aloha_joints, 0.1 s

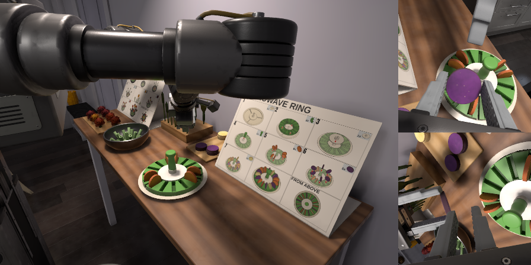R joints 86 30 -97 125 -49 -21 17, 455 -29 190, 21 57 -80, -31 -73 -60, 20. L joints 85 32 -107 96 -29 30 -126, 481 38 168, -27 -76 -59, -94 33 1, 46. Torso joints 806. Base. Camera 206 -695 497, 37 83 -43, 91 -42 -4
[1.475, 0.550, -1.872, 1.674, -0.511, 0.530, -2.196, 0.41, 1.505, 0.529, -1.692, 2.174, -0.847, -0.363, 0.304, 0.18, 0.806, 0.000, 0.000, 0.000]

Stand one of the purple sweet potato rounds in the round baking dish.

[1.426, 0.554, -1.846, 1.673, -0.461, 0.557, -2.211, 0.40, 1.409, 0.528, -1.669, 2.134, -0.717, -0.416, 0.137, 0.18, 0.806, 0.000, 0.000, 0.000]
